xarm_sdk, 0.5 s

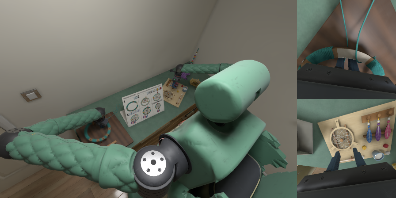R 620 -611 170, 0 1 -100, 40 -92 -1, 41. L 639 209 34, 0 0 -100, -83 -56 0, 12. Base. Camera 62 371 1130, 42 -49 -76, -61 -78 16
right.set_servo_cartesian([620.4, -611.2, 169.6, -179.6, 0.0, 23.5])
right.set_gripper_position(313)
left.set_servo_cartesian([639.2, 209.3, 34.0, 180.0, 0.1, -56.2])
left.set_gripper_position(93)
base.move(0.0, 0.0, 0.0)

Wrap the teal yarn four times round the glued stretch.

right.set_servo_cartesian([620.6, -611.1, 169.5, -179.6, 0.0, 23.5])
left.set_servo_cartesian([638.6, 209.4, 32.8, 180.0, 0.2, -56.2])
left.set_gripper_position(26)
base.move(0.0, -0.1, 0.0)
